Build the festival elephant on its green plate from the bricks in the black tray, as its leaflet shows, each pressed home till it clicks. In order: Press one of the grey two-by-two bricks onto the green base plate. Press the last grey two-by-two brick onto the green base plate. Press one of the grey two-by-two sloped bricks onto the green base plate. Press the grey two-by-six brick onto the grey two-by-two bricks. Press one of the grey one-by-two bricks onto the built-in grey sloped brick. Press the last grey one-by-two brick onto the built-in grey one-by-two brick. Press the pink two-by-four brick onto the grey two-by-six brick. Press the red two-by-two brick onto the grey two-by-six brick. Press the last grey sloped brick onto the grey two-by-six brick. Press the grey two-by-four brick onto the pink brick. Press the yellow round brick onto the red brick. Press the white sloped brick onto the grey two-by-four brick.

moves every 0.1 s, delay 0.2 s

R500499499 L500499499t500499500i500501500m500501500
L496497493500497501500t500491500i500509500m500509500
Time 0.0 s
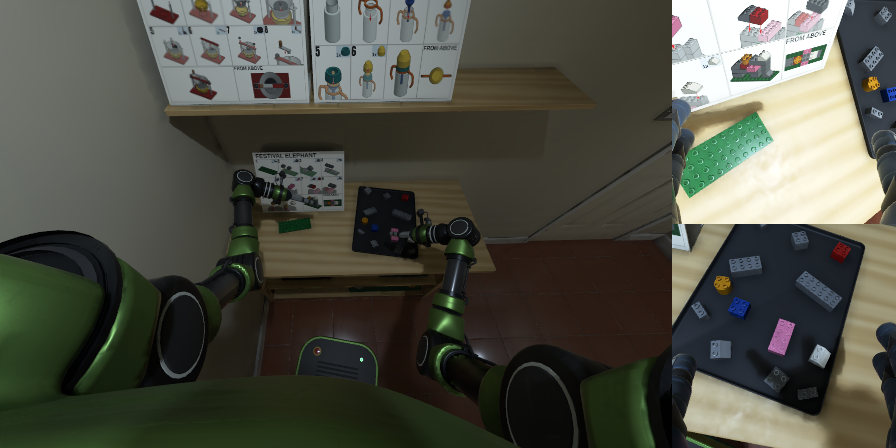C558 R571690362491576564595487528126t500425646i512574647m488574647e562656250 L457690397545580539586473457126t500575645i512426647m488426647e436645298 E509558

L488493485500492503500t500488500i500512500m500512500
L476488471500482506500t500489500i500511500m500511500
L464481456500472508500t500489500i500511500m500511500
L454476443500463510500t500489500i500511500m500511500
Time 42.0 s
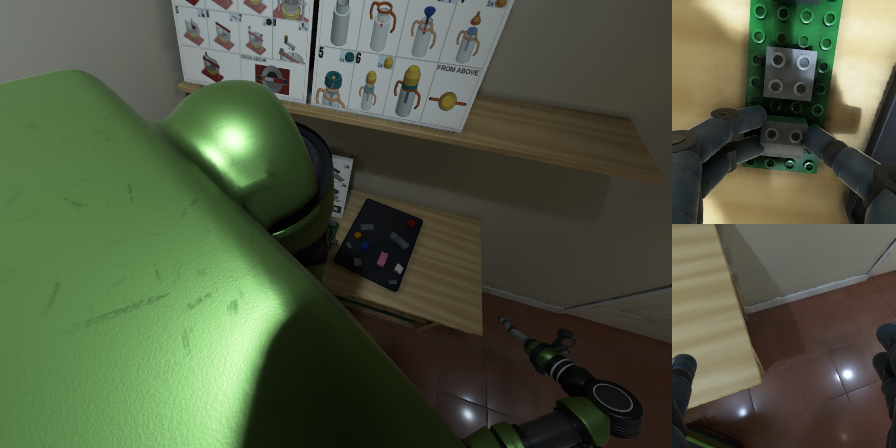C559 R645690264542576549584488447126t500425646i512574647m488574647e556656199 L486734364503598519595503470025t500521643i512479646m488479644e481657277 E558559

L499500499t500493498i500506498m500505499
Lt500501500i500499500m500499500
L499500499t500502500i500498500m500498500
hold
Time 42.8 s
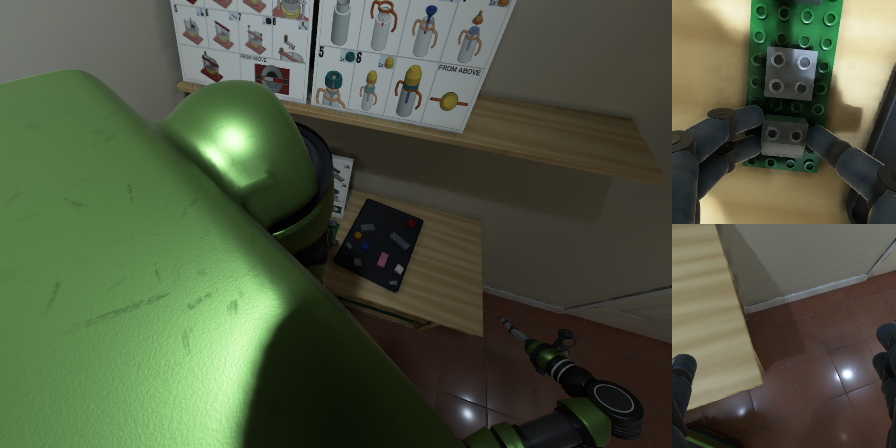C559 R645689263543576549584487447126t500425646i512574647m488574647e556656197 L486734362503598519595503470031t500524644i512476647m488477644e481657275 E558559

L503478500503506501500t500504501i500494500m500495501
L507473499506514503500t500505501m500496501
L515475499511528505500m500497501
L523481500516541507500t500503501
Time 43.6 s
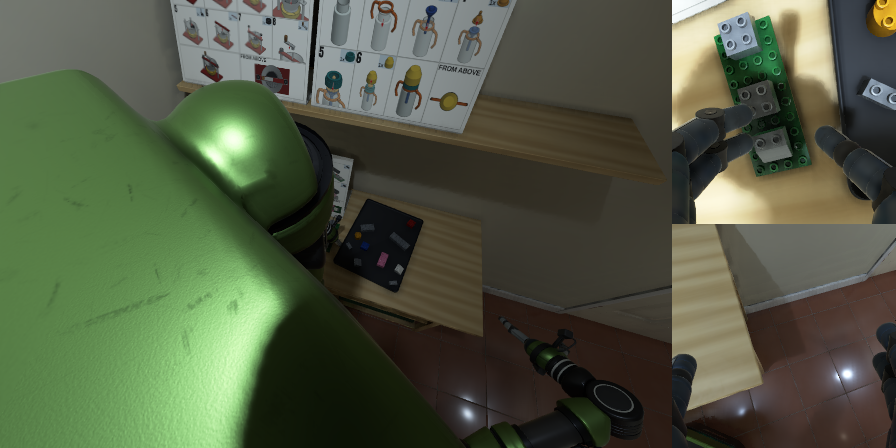C559 R645689263543576549584487447126t500425646i512574647m488574647e556656197 L495723363509592538565523428045t500532645i512469647m488470646e480656269 E558559

L536492498521559506500
L536494499521559505500
L535496500521559505500
L535497501521559505500
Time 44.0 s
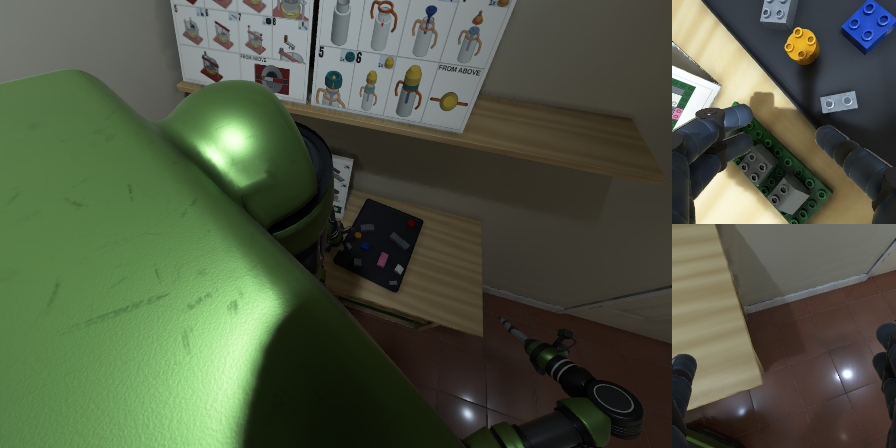C559 R645689263543576549584487447126t500425646i512574647m488574647e556656197 L507720363531583546509546411046t500532645i512469647m488469646e478656268 E558559

L534498501521559505500
L534498502521559506500
L533498503521559506500
L533498503521559507500
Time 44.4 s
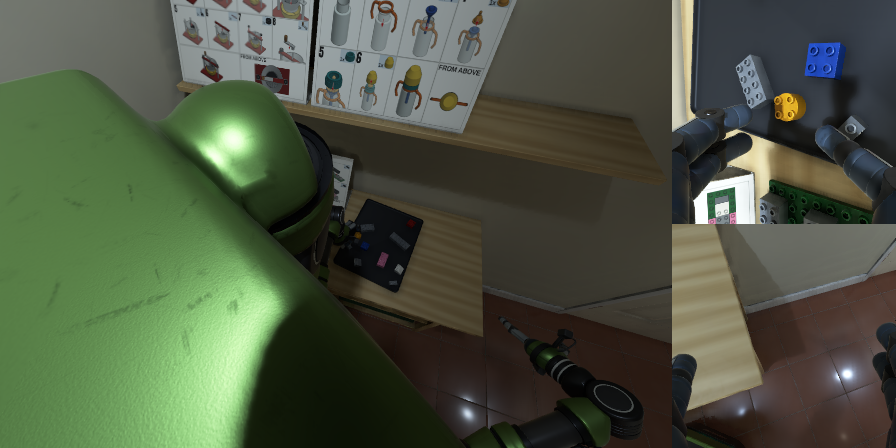C559 R645689263543576549584487447126t500425646i512574647m488574647e556656197 L519719363554576536454563437046t500532645i512469647m488469646e476657271 E558559

L533499503521559508500
L534499503521558509500
L534499503521558510500
L535499502521558511500
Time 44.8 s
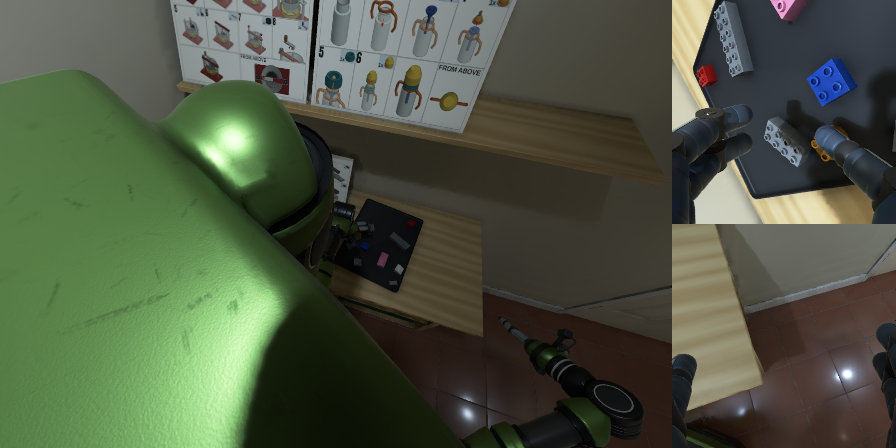C559 R645689263543576549584487447126t500425646i512574647m488574647e556656197 L529719364564575517427566486046t500532645i512469647m488469646e477657275 E558559

L535499502521558512500
L536500501520558512500
L536500500520558512500
L537502499520558512500
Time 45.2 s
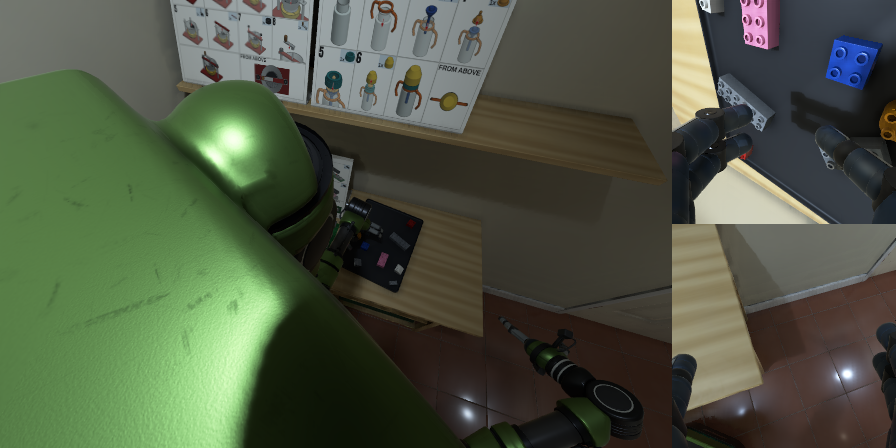C559 R645689263543576549584487447126t500425646i512574647m488574647e556656197 L540719365558581495430553548046t500532645i512469647m488469646e479658282 E558559

L538504498520558513500
L538505498520558513500
L538507497520557513500
L538509497521557513500
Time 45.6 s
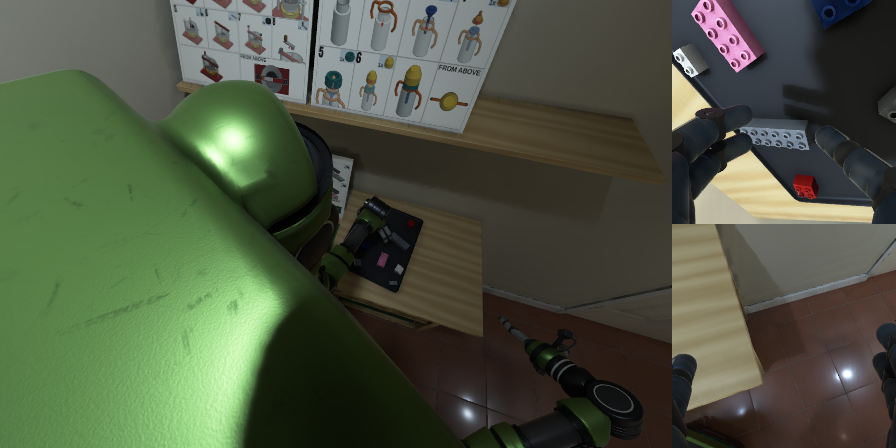C559 R645689263543576549584487447126t500425646i512574647m488574647e556656197 L552720364537591481471531591046t500532645i512469647m488469646e483657289 E558559

L539511498521556513500
L539510499521554513500
L533509499518545511500
L525506499514534508500
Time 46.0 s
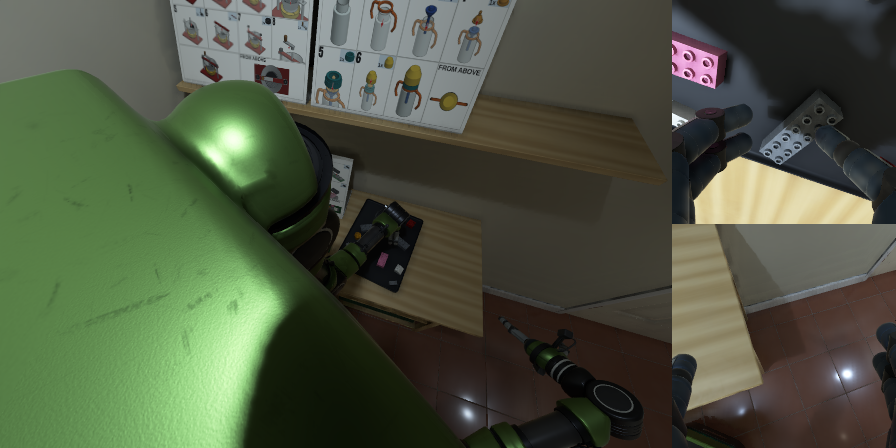C559 R645689263543576549584487447126t500425646i512574647m488574647e556656197 L563724364512598487529509595046t500532645i512469647m488469646e489657294 E558559

L514504500509521504500
L506502500
hold
hold
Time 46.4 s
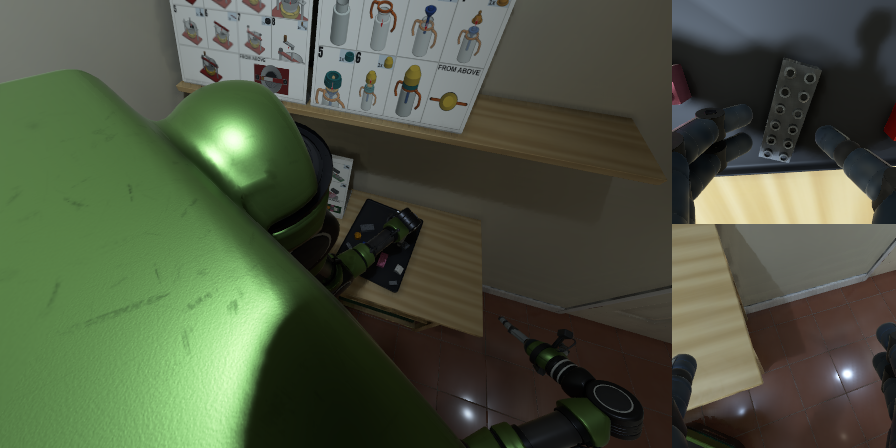C559 R645689263543576549584487447126t500425646i512574647m488574647e555656197 L571726364500600499561501579046t500532645i512469647m488469646e494656296 E558559

hold
hold
L499503499
L499508499
L500515499
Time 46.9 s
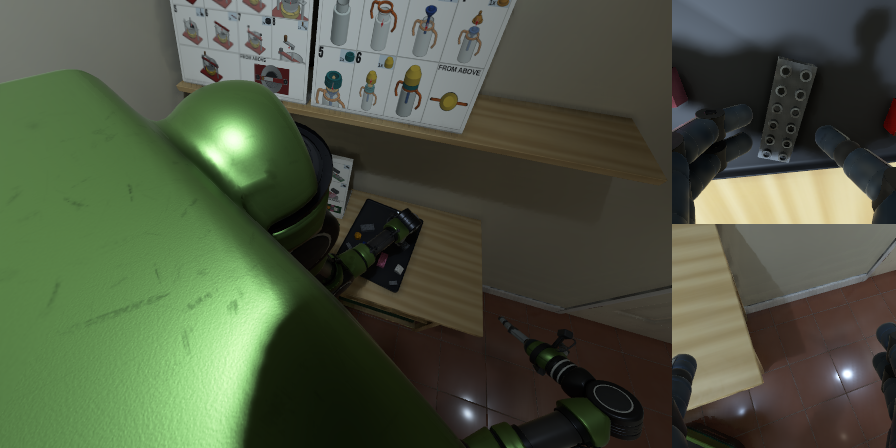C559 R645689263543576549584487447126t500425646i512574647m488574647e555656197 L571726364500600500563500578046t500532645i512469647m488469646e494656296 E558559

L500519499
L500518500
L500514500t500496500i500504500m500504500
L499509500t500488500i500512500m500511500
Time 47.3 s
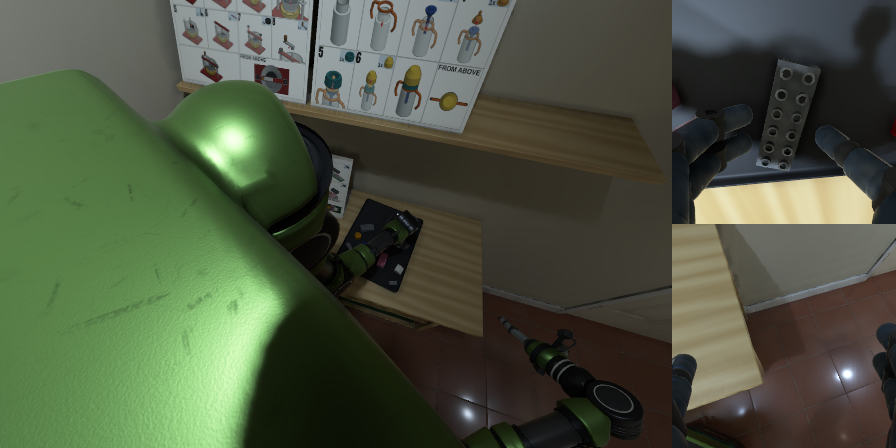C559 R645689263543576549584487447126t500425646i512574647m488574647e555656197 L571730364500600500563500578046t500532645i512469647m488469646e495655297 E558559

L499504499t500493499i500505499m500505500
Lt500498500i500502500m500502500
Lt500499500i500502500m500501500
Lt500488497i500510498m500510498
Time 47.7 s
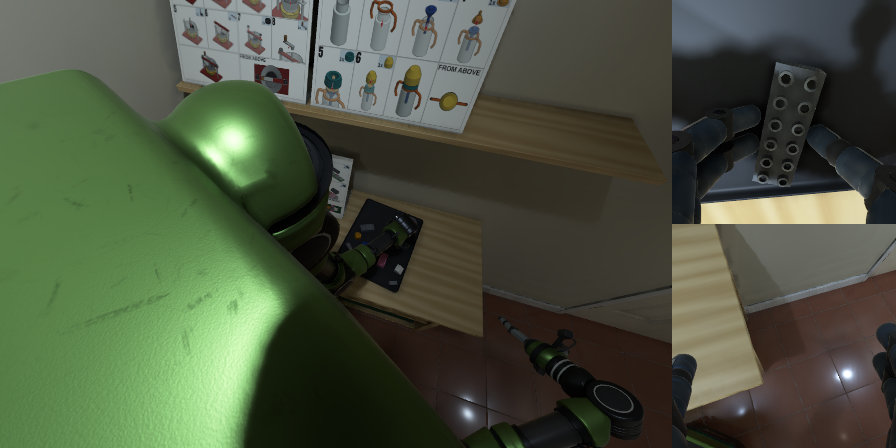C559 R645689263543576549584487447126t500425646i512574647m488574647e555656197 L571734364500600500563500578031t500524645i512476646m488475646e496655297 E558559

Lt500477491i500519494m500518494
Lt500472487i500522492m500522492
L499498500t500475488i500520492
L499492500t500476489i500521492m500522492
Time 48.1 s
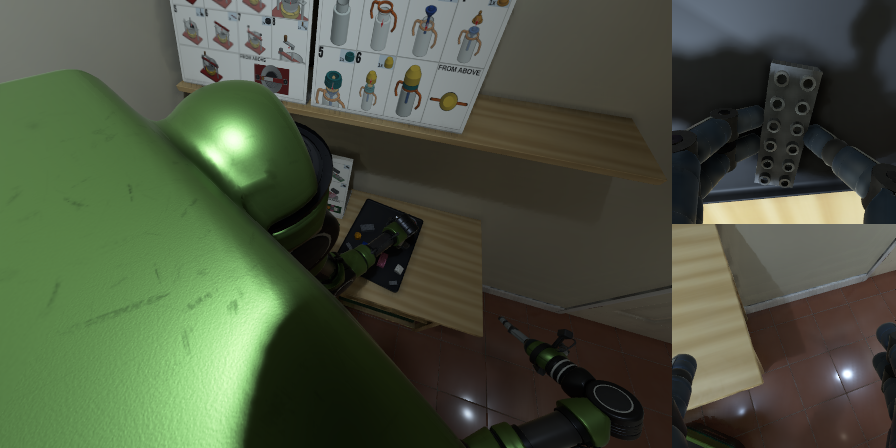C559 R645689263543576549584487447126t500425646i512574647m488574647e555656197 L571734364500600500563500578026t500521644i512479646m488477646e496655297 E558559

L499486500
L499479499i500522492m500523492
L499476499
L499481499
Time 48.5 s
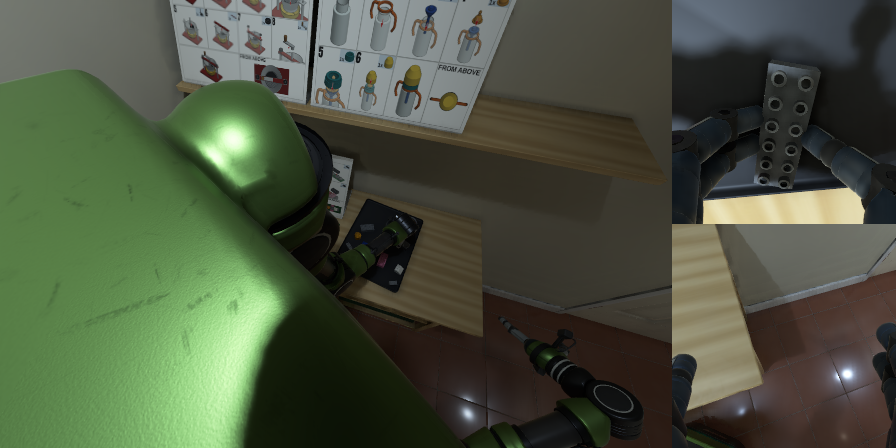C559 R645689263542576549584487447126t500425646i512574647m488574647e555656197 L571732364500600500563500578026t500520644i512479646m488477646e495655297 E558559

hold
L499495500
hold
hold
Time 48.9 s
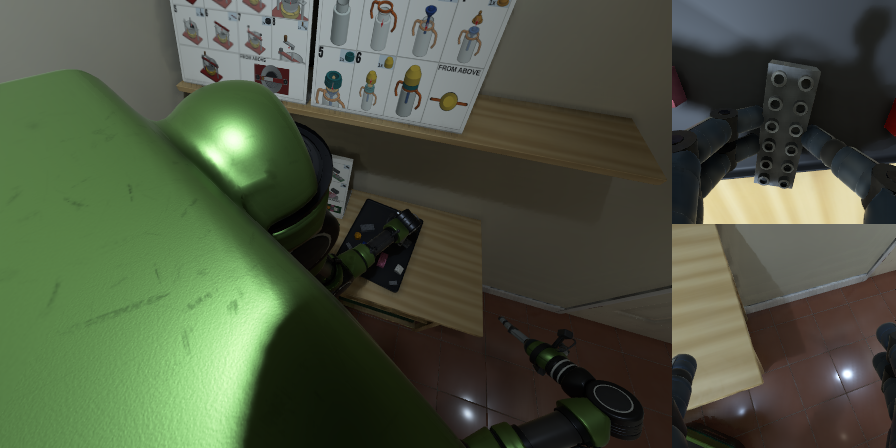C559 R645689263543576549584487447126t500425646i512574647m488574647e555656197 L571726364500600500563500578025t500520644i512479646m488477646e494656296 E558559

hold
hold
L491497501500494501500
L479494503499486501500
L457492509499470502500
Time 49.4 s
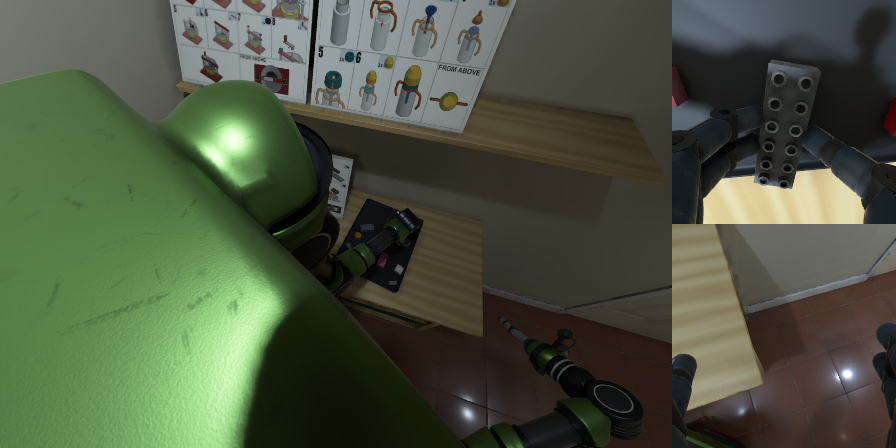C559 R645689263543576549584487447126t500425646i512574647m488574647e555656197 L571726364500600500563500578025t500520644i512479646m488477646e494656296 E558559

L436492514500456502500
L420492518500445502500
L412494519501439502500
L410493519501436502500
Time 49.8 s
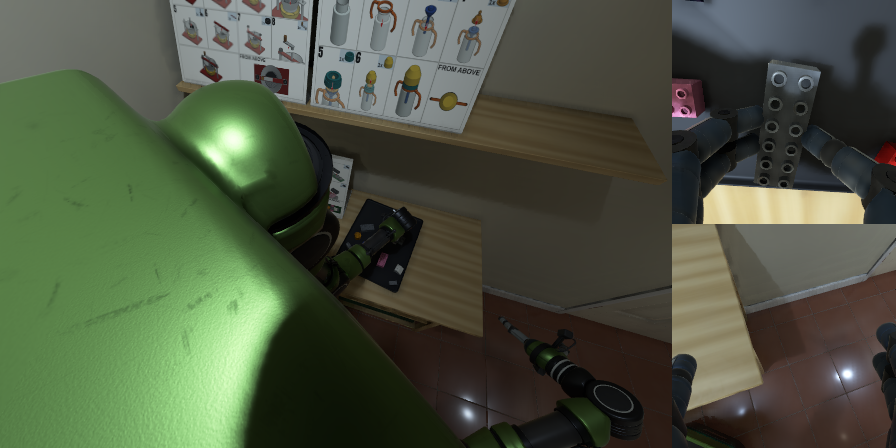C559 R645689263542576549584487447126t500425646i512574647m488574647e555656197 L558724367498600499534502594025t500520644i512479646m488477646e488657292 E558559

L410493519502435503500
L411493519503435504500
L412495518504435504500
L412501516503435502500
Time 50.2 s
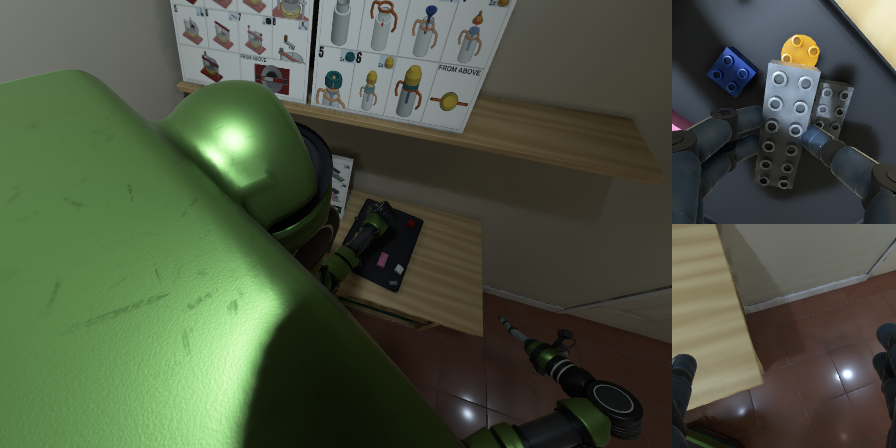C559 R645689263542576549584487447126t500425646i512574647m488574647e556656197 L533722372499600498475502597025t500520644i512479646m488477646e484657290 E558559

L414508514502437500500
L427512511501447498500
L444512507501460498500t500477490
L466508504501476499500
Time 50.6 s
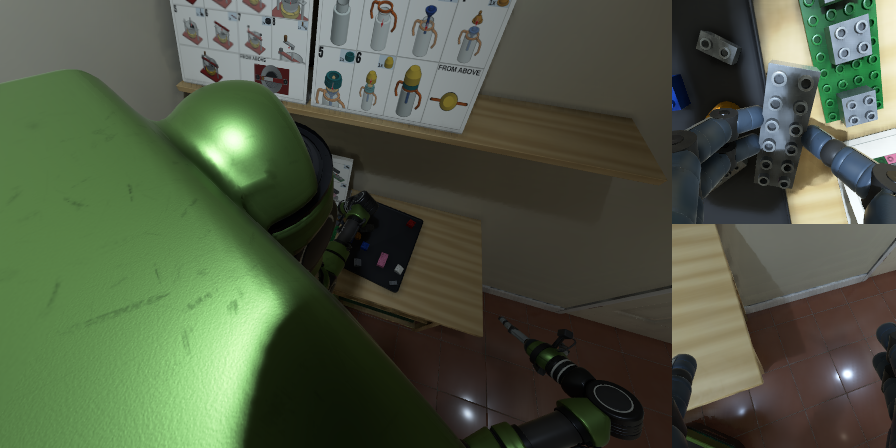C559 R645689263542576549584487447126t500425646i512574647m488574647e556656197 L503723378499600499414499550025t500520644i512479646m488477646e483657292 E558559

hold
L493501500
hold
hold
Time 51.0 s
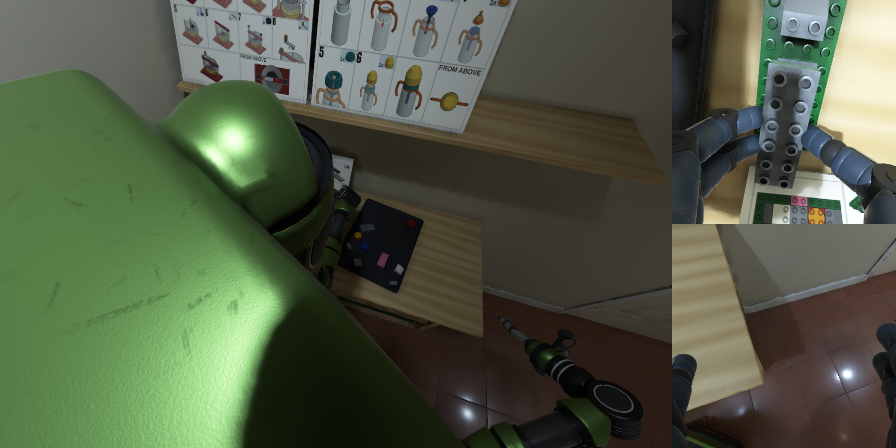C560 R645689263543576549584487447126t500425646i512574647m488574647e556656197 L492725380501600500403501525025t500520644i512479646m488477646e483657294 E558559

hold
L499502499
L499505499
L499507499
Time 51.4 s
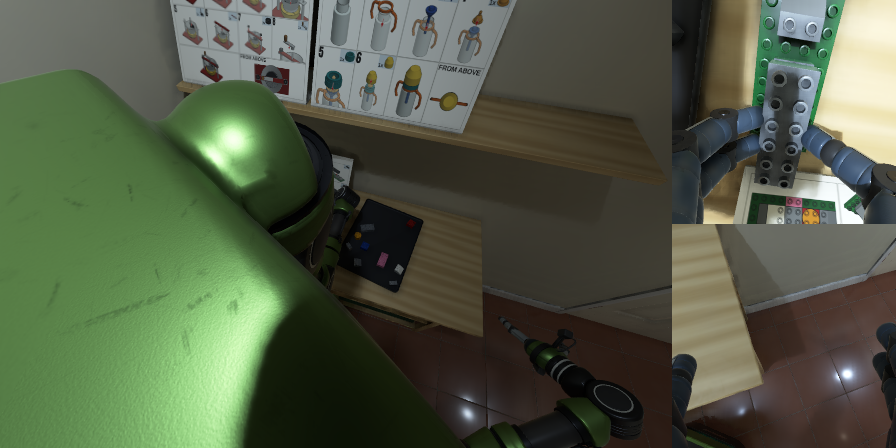C559 R645689263543576549584487447126t500425646i512574647m488574647e556656197 L491726380500600500403500524025t500520644i512479646m488477646e483657294 E558559

L499507500
L499510500
L499513499
L499515499
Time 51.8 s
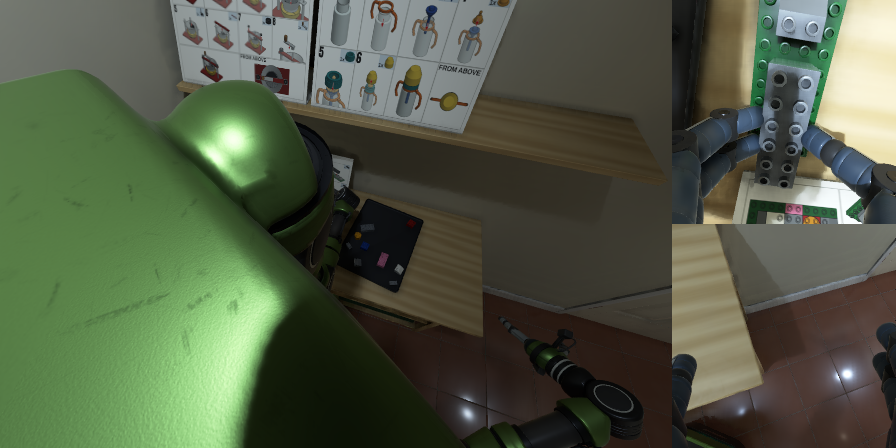C559 R645689263543576549584487447126t500425646i512574647m488574647e556656197 L491728380500600500403500524025t500520644i512479646m488477646e483657294 E558559

L499518499
L499517499t500475489i500521492m500522492
hold
hold
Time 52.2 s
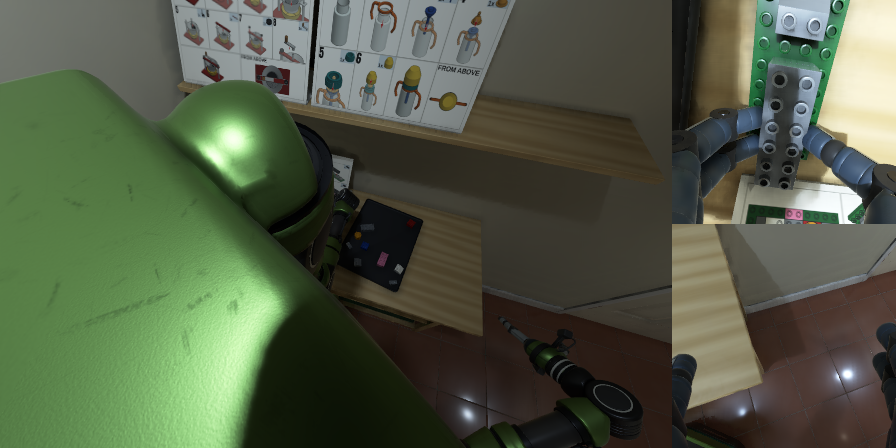C559 R645690264542576549584488447126t500425646i512574647m488574647e556656198 L491730382500600501403500524025t500521644i512480645m488478645e483657297 E558559

hold
L499507499
L499501499500500500500t500480493i500515496m500516496
L499500499t500493498i500505499m500506499
Lt500501500i500499500m500499500
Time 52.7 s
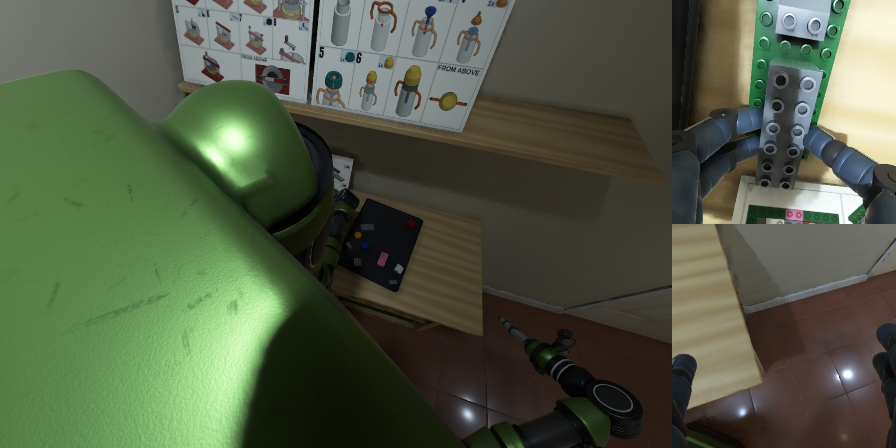C559 R645690264542576549584488447126t500425646i512574647m488574647e556656198 L491729381500600501403500524025t500521644i512480645m488478645e483657297 E558559

Lt500502500i500499500m500499500
Li500499500m500499500
hold
L499499499t500502500i500498500m500498500
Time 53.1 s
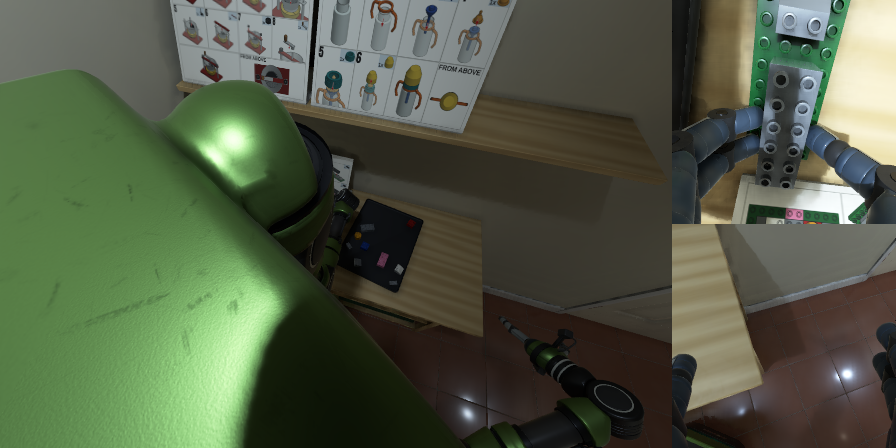C559 R645689263543576549584487447126t500425646i512574647m488574647e556656197 L491729380500600501403500524030t500524644i512478645m488476646e483657294 E558559

L499493499i500498500m500498500
L500486498500499500500
L504477495502494498500t500502500i500498500
L510471489504487495500t500503501i500497501m500498501
L521472478507474491500t500503501i500497501
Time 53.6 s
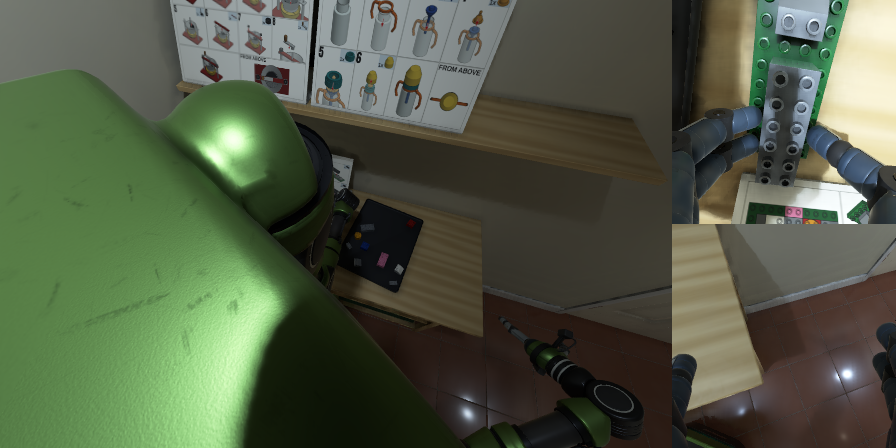C560 R645689263543576549584487447126t500425646i512574647m488574647e556656197 L491727380500600501403500524034t500526644i512476645m488474646e483657293 E558559

L531478467509461486500i500497501
L538486459510451483500m500499500
L541493456510446480500t500501500
L541500455508443480500m500499500
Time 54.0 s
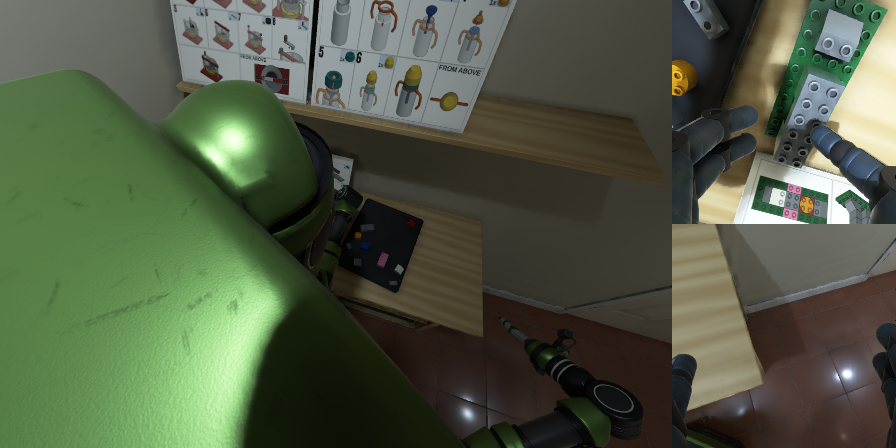C560 R645689263543576549584487447126t500425646i512574647m488574647e556656197 L499719373509599511401510495039t500528645i512473646m488472647e480658286 E558559

L541505455506442479500
L540508456503442480500
L540509457500442480500
L540508458497441482500
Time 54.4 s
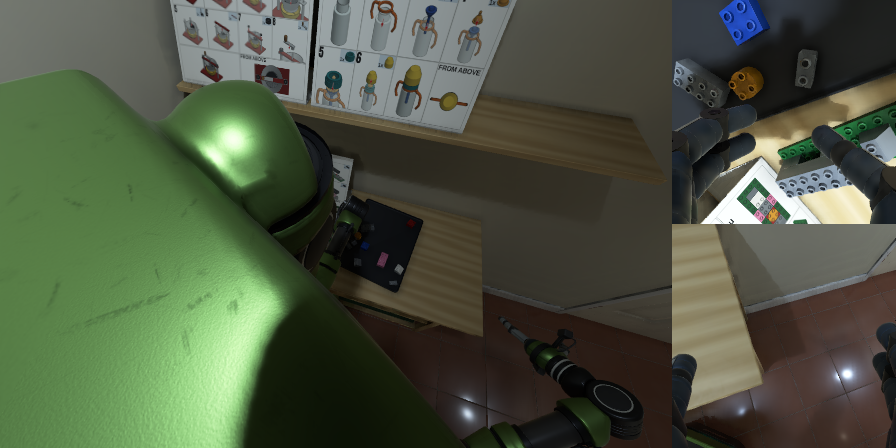C559 R645689263543576549584487447126t500425646i512574647m488574647e556656197 L511718362517594528420530448040t500529645i512472647m488472646e477657278 E558559

L540506458493440483500
L541503458490440486500
L542501458488440487500
L544500458486440489500
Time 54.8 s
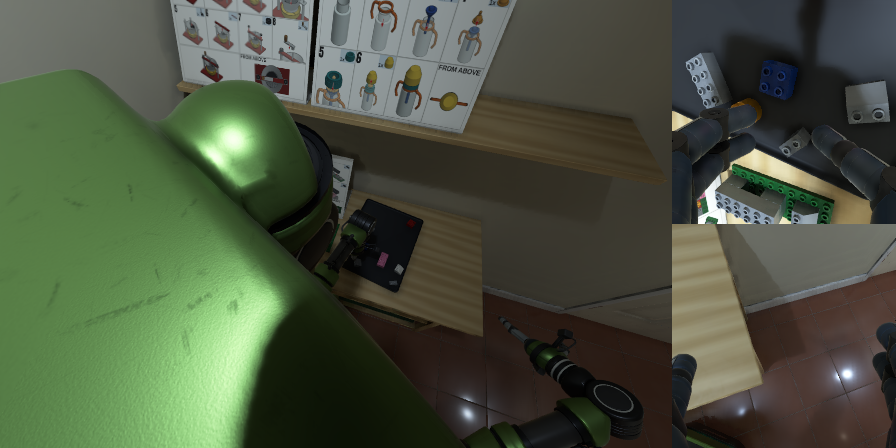C559 R645689263543576549584487447126t500425646i512574647m488574647e556656197 L526721348512591539483540410040t500529645i512472647m488472647e471656272 E558559

L545500458485440490500
L545502458483440491500
L545505458483440491500
L544509458482441490500
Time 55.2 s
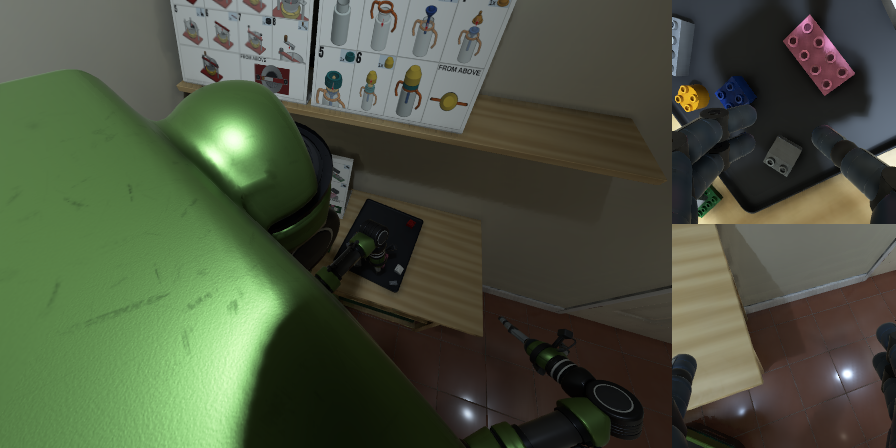C559 R645689263543576549584487447126t500425646i512574647m488574647e556656197 L539721335499595530546527416040t500529645i512472647m488472647e469657275 E558559

L542511459482444490500
L535511465484454490500
L527509474488465491500
L516506484492479494500
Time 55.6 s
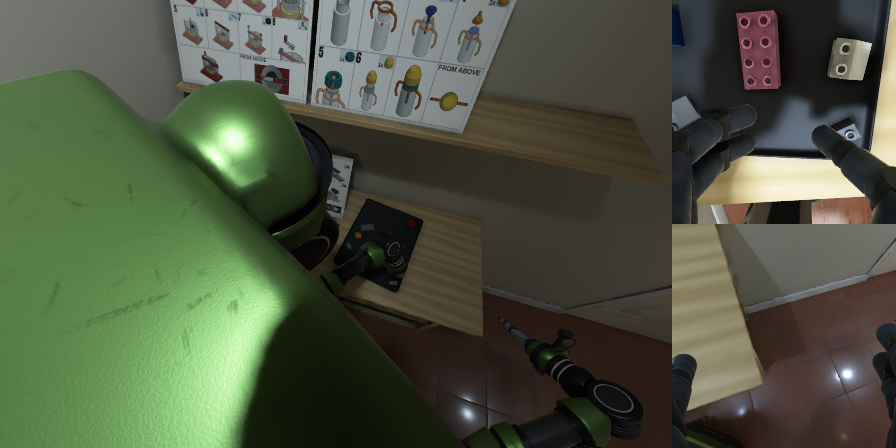C559 R645689263543576549584487447126t500425646i512574647m488574647e556656197 L551723324494599512586511451040t500529645i512472647m488472647e468657276 E558559

L508503492496489496500
hold
hold
hold
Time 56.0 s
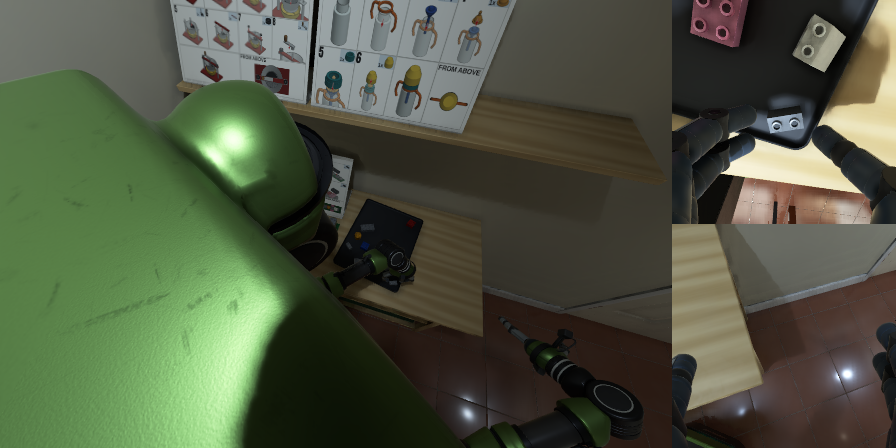C559 R645689263543576549584487447126t500425646i512574647m488574647e556656197 L558726317499600500598501480040t500529645i512472647m488472647e468657277 E558559

hold
L498503500
L498507500
L498513500
L499517500
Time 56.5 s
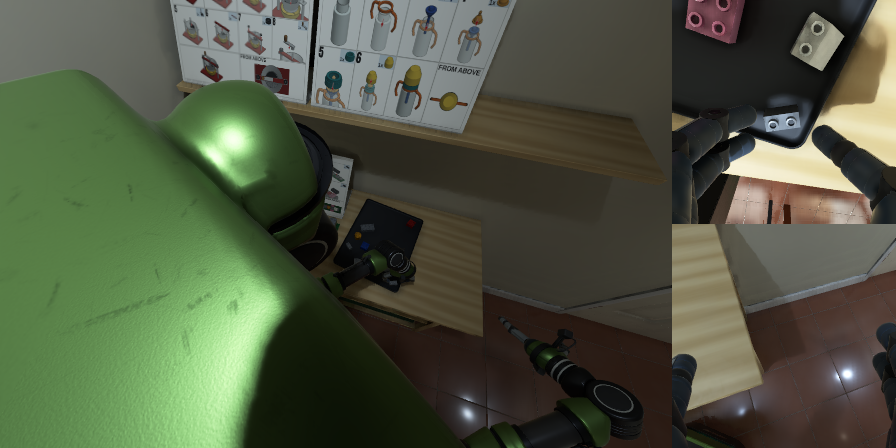C559 R645689263542576549584487447126t500425646i512574647m488574647e556656197 L558726317500600500598500480040t500529645i512472647m488472647e467657277 E558559

L498517501
L496513501
L494507501
L493503501
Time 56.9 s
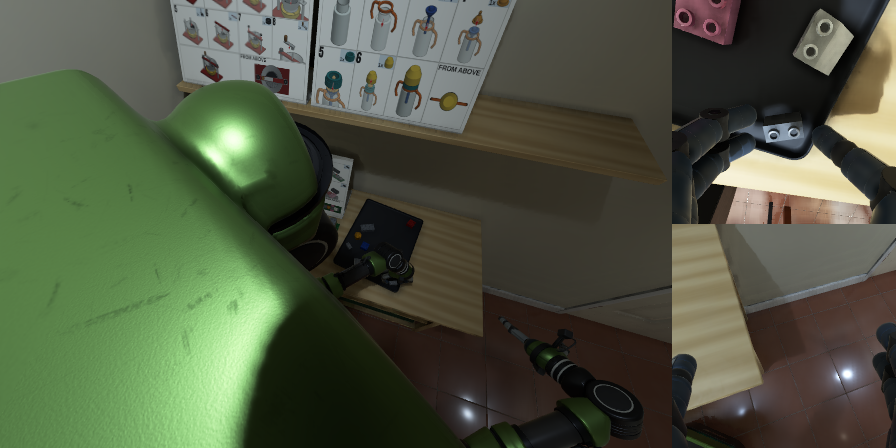C559 R645689263543576549584487447126t500425646i512574647m488574647e556656197 L558731317500600500598500480040t500529645i512472647m488472647e468657277 E558559

L493501500
hold
hold
L499499500
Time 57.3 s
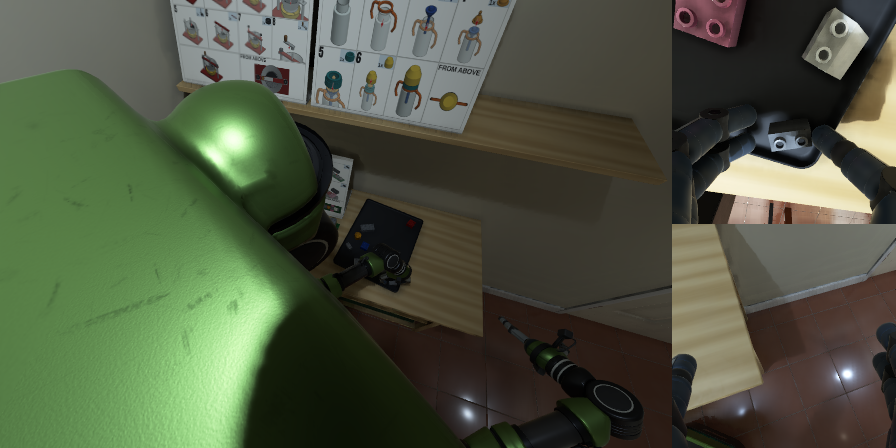C559 R645689263543576549584487447126t500425646i512574647m488574647e556656197 L556733317500600500598500480040t500529645i512472647m488472647e467657277 E558559

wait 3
L500500499
L500501499
L500503498
L500503499t500497500i500504500m500504500
Lt500490500i500505500m500510500
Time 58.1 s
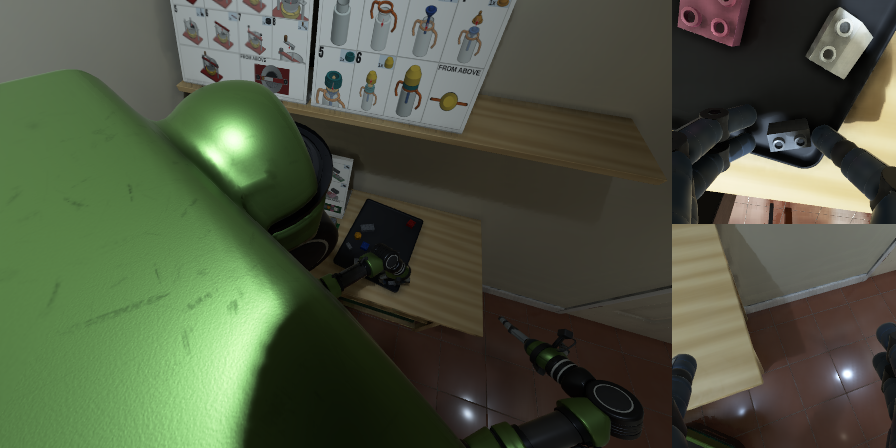C559 R645689263543576549584487447126t500425646i512574647m488574647e556656197 L556733317500600500598500480040t500529645i512472647m488472647e467657277 E558559

Lm500505500
L499500499t500496500i500505500m500505500
L499500499t500501500i500505500m500501500
Li500505500m500501500
